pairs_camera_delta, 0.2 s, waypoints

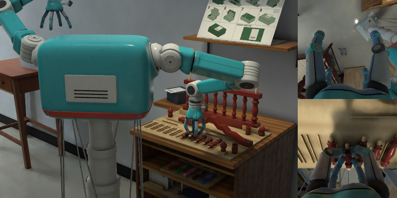R 212 157 1860, 1 95 30, 6 30 -95, 24, tips 0 -15 123, 18 0 123, 0 22 122, -16 0 121. L -462 -362 1985, 1 96 30, 99 2 -11, 126, tips 0 73 123, 73 0 123, 0 -73 123, -73 0 123. Base. Camera 746, -1 -95 -30

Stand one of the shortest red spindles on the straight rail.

R: position x=+0 y=-23 z=-7 rotation rx=+0.0 ry=+0.0 rz=+0.0 grip=-15 thumb thumb_x=+0 thumb_y=+14 thumb_z=-7 index index_x=-21 index_y=+0 index_z=-11 middle middle_x=+0 middle_y=-19 middle_z=-9 ring ring_x=+15 ring_y=+0 ring_z=-8 | L: position x=+0 y=+0 z=+0 | base forward=+0 left=+0 turn_left=+0.0
